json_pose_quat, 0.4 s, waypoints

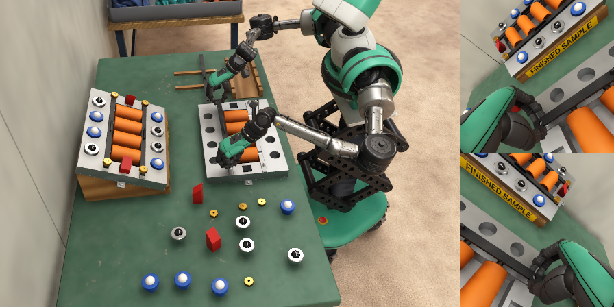R 548 -6 63, 1 0 -100, 100 1 1, 11, tips 15 33 124, 24 60 125, 6 60 125, -10 43 56, -22 41 51. L 543 334 62, 0 0 -100, -100 -1 0, 11, tips 15 -34 124, 24 -60 125, 6 -60 126, -11 -42 56, -22 -42 51. Base. Camera 657 1311 1061, -8 -71 -70, -99 12 0
{"right": {"position": [0.548, -0.006, 0.063], "rotation": [0.000, 0.703, 0.711, 0.004], "gripper": 0.011, "thumb": [0.015, 0.033, 0.124], "index": [0.024, 0.060, 0.125], "middle": [0.006, 0.060, 0.125], "ring": [-0.010, 0.043, 0.056], "little": [-0.022, 0.041, 0.051]}, "left": {"position": [0.543, 0.334, 0.062], "rotation": [0.003, -0.711, 0.703, 0.000], "gripper": 0.011, "thumb": [0.015, -0.034, 0.124], "index": [0.024, -0.060, 0.125], "middle": [0.006, -0.060, 0.126], "ring": [-0.011, -0.042, 0.056], "little": [-0.022, -0.042, 0.051]}, "base": [0.000, 0.000, 0.000]}

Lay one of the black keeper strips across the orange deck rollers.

{"right": {"position": [0.548, -0.006, 0.053], "gripper": 0.000, "thumb": [0.016, 0.046, 0.120], "index": [0.023, 0.054, 0.123], "middle": [0.006, 0.054, 0.123], "ring": [-0.011, 0.043, 0.056], "little": [-0.021, 0.041, 0.052]}, "left": {"position": [0.543, 0.334, 0.052], "gripper": 0.000, "thumb": [0.016, -0.046, 0.120], "index": [0.023, -0.055, 0.124], "middle": [0.006, -0.054, 0.123], "ring": [-0.010, -0.042, 0.056], "little": [-0.021, -0.041, 0.052]}}
